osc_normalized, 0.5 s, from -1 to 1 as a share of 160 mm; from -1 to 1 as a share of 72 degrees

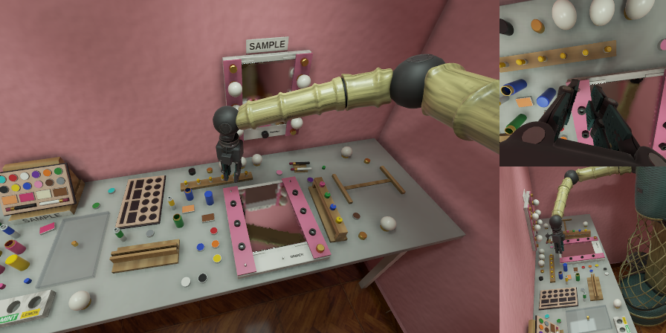R 794 -76 916, -1 0 -100, -64 -77 1, 24. Camera 255 126 1541, 62 -32 -72, -46 -89 0

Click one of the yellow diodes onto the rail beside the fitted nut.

[0.450, 0.091, -0.118, -0.004, 0.003, 0.045, 0.57]
